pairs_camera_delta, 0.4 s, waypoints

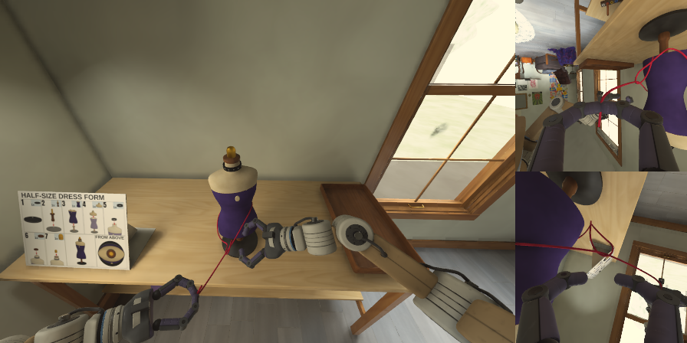R -50 214 520, -82 27 51, -14 77 -62, 36, tips 0 -26 130, 0 26 131. L -145 302 424, 86 -2 51, -45 -51 73, 0, tips 0 6 130, 0 -6 131. Base. Camera 704, 0 -81 -58

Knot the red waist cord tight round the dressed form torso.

R: position x=+31 y=+69 z=+36 rotation rx=-13.6 ry=-10.3 rz=+10.1 thumb thumb_x=+0 thumb_y=+0 thumb_z=+0 index index_x=+0 index_y=+0 index_z=+0 | L: position x=+0 y=+0 z=+0 thumb thumb_x=+0 thumb_y=-19 thumb_z=-16 index index_x=+0 index_y=+28 index_z=-25 | base forward=+0 left=+0 turn_left=+0.0
